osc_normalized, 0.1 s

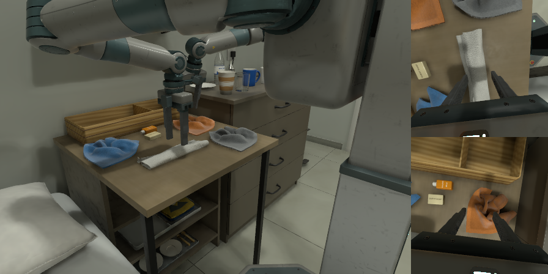R 663 -147 863, 24 0 -97, 0 -100 0, 81. L 483 68 824, 0 0 -100, -100 0 0, 70. Base. Camera -176 597 1160, 65 -67 -37, -72 -70 -1

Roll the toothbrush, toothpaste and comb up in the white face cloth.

[0.000, 0.000, 0.000, 0.000, 0.000, 0.000, -0.26, 0.001, -0.003, -0.031, 0.000, 0.000, 0.000, -0.09, 0.000, 0.000, 0.000]
